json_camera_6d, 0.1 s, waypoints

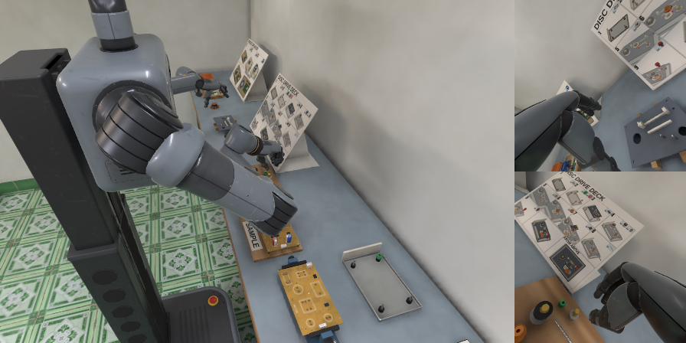R 50 -27 1071, 16 70 69, 79 -51 33, 19, tips 17 29 124, 25 65 124, 6 65 124, -13 40 66. L -205 -358 1458, 5 51 86, -81 53 -26, 96, tips 17 13 122, 29 -106 123, 6 -107 125, -18 -107 121. Base. Camera 714, 0 -80 -60
{"right": {"position": [0.050, -0.027, 1.071], "rotation": [-0.588, -0.494, 0.640, 0.792, -0.512, 0.333], "gripper": 0.019, "thumb": [0.017, 0.029, 0.124], "index": [0.025, 0.065, 0.124], "middle": [0.006, 0.065, 0.124], "ring": [-0.013, 0.040, 0.066]}, "left": {"position": [-0.205, -0.358, 1.458], "rotation": [0.585, 0.681, -0.440, -0.809, 0.525, -0.263], "gripper": 0.096, "thumb": [0.017, 0.013, 0.122], "index": [0.029, -0.106, 0.123], "middle": [0.006, -0.107, 0.125], "ring": [-0.018, -0.107, 0.121]}, "base": [0.000, 0.000, 0.000]}

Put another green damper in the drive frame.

{"right": {"position": [0.040, -0.025, 1.125], "rotation": [-0.650, -0.450, 0.612, 0.758, -0.433, 0.487], "gripper": 0.019, "thumb": [0.017, 0.029, 0.124], "index": [0.025, 0.065, 0.124], "middle": [0.006, 0.064, 0.124], "ring": [-0.013, 0.041, 0.066]}, "left": {"position": [-0.205, -0.358, 1.458], "rotation": [0.585, 0.681, -0.441, -0.809, 0.525, -0.263], "gripper": 0.096, "thumb": [0.017, 0.013, 0.122], "index": [0.029, -0.106, 0.124], "middle": [0.006, -0.107, 0.125], "ring": [-0.018, -0.107, 0.121]}, "base": [0.000, 0.000, -0.001]}
